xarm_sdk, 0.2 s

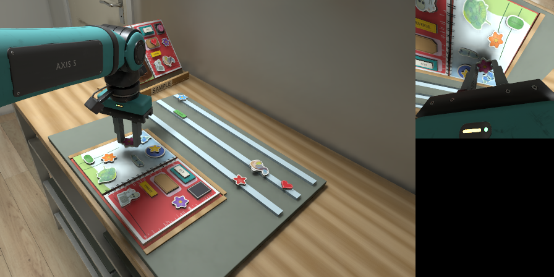R 657 291 68, 0 0 -100, -43 90 0, 33. Camera 345 -199 492, 64 50 -59, 66 -74 9
arm.set_servo_cartesian([657.3, 290.8, 68.2, -179.8, 0.0, -154.5])
arm.set_gripper_position(252)

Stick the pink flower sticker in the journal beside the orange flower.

arm.set_servo_cartesian([646.0, 324.8, 57.6, -180.3, 0.0, -154.6])
arm.set_gripper_position(178)
